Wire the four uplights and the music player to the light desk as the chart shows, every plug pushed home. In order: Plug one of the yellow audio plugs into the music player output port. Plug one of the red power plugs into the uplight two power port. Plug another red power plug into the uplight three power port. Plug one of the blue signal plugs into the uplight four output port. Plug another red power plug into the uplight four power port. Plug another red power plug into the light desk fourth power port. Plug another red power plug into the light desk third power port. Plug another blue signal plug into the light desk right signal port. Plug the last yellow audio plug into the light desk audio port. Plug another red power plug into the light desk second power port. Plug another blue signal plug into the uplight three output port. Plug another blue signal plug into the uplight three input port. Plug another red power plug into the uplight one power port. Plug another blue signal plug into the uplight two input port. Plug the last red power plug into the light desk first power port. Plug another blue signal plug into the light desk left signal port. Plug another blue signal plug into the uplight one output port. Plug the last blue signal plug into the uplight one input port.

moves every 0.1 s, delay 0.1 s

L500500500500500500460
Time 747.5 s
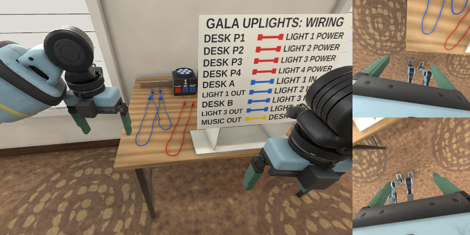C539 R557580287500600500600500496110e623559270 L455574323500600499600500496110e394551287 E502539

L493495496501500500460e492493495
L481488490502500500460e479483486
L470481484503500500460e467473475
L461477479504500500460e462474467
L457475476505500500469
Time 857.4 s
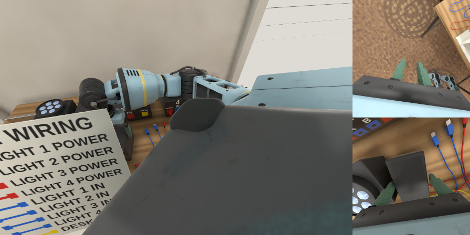C548 R445616333500600501599500511090e517570354 L385565137471594518554500584030e470522093 E442548

R515478494503480500500
R521492491504472501460
R524500490505467502460
R523500490504466502460
R523500489504467502460
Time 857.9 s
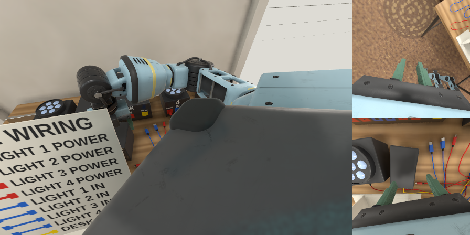C548 R454608328495600508584500555063e525566358 L385565137471594518554500584030e470522093 E442548

R523500489503468503471
R523501490503468503500
R523502489502467504500
R520508488502467504500
R515518488501468504500
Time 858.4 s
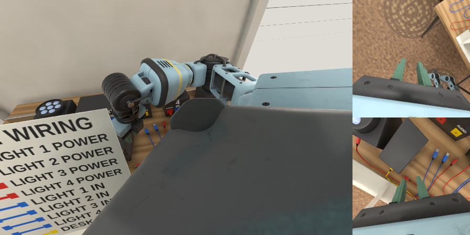C548 R466609322484598507537499593027e539565361 L385565137471594518554500584030e470522093 E442548

R508531486501469504500
R503539486500470504500
R501536487500475503500
R500529490500481503500
R500516494500490502500
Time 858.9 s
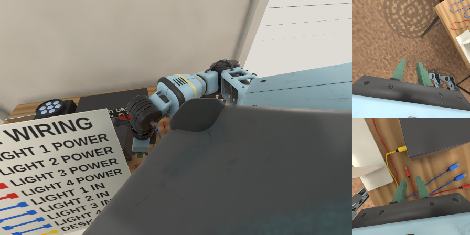C548 R470626315476597498485499599027e546571359 L385564137471594518554500584030e470522093 E442548

hold
R500500500500499500500
hold
hold
R496510499499501500500
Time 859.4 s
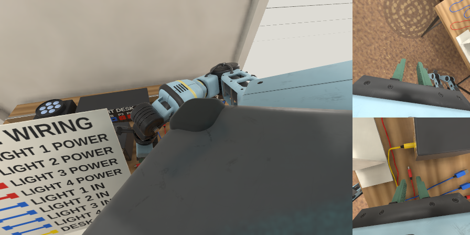C548 R470628314475597496479499598027e546571359 L385564137471594518554500584030e470522093 E442548

R493521497e493508497
R493529496e492511496
R494529496
R497525497
R499518499
